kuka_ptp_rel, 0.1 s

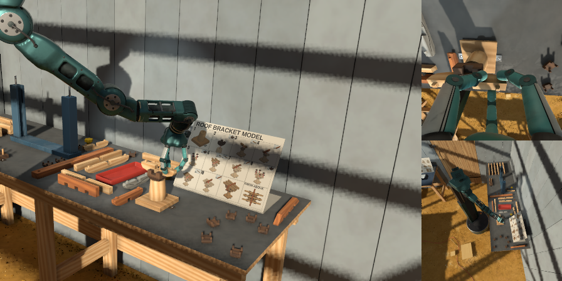R joints -8 45 43 39 -98 84, 561 135 152, -8 -2 -100, 30 -95 0, 31, tips 0 -19 152, 17 10 152, -28 16 153. Torso joints 752. Base. Camera 342 -1267 696, 24 93 -29, 97 -23 7

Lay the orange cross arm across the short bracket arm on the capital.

PTP_REL {A1 0.00, A2 -0.28, A3 1.76, A4 0.13, A5 -1.15, A6 0.94}
GRIP(30.7)
